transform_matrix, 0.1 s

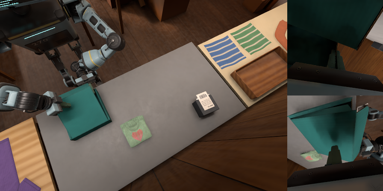R 594 -43 199, 0 35 -94, -100 1 0, 0. L 550 94 122, 100 6 -2, -7 98 -16, 3. Base. Camera 971 198 956, -28 19 -94, 49 87 2
right matrix: -0.013 -1.000 0.001 0.594 -0.936 0.013 0.353 -0.043 -0.353 0.003 -0.936 0.199; gripper: 0.000
left matrix: -0.010 -0.067 0.998 0.550 -0.165 0.984 0.065 0.094 -0.986 -0.164 -0.021 0.122; gripper: 0.003
base: 0.000 0.000 0.000

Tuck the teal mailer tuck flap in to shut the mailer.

right matrix: -0.010 -1.000 0.000 0.593 -0.936 0.009 0.353 -0.042 -0.353 0.003 -0.936 0.197; gripper: 0.002
left matrix: -0.011 -0.068 0.998 0.550 -0.169 0.983 0.065 0.094 -0.986 -0.168 -0.022 0.122; gripper: 0.004
